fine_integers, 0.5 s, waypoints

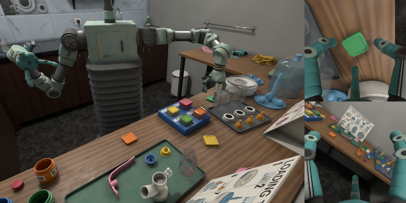R 261 -348 245, 80 60 -7, 60 -80 6, 142, tips 0 -82 147, 71 41 147, -71 41 147. L 327 548 43, 0 0 -100, -82 -57 0, 84, tips 0 50 147, 43 -25 147, -43 -25 146. Base. Camera 1102 -11 528, -83 20 -52, 23 97 1
26108,-34757,24531,-19276,-7049,-18318,14210,0,-8181,14668,7069,4080,14675,-7069,4080,14674,32720,54768,4290,-27794,14597,-51,8401,0,5023,14653,4310,-2462,14665,-4343,-2505,14644,0,0,0

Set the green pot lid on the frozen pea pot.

26060,-34761,24524,-19260,-7043,-18330,14210,0,-8180,14669,7068,4079,14675,-7068,4079,14675,32776,54543,1414,-27909,14496,122,8408,0,5065,14608,4356,-2499,14656,-4305,-2496,14642,-7,-1,1
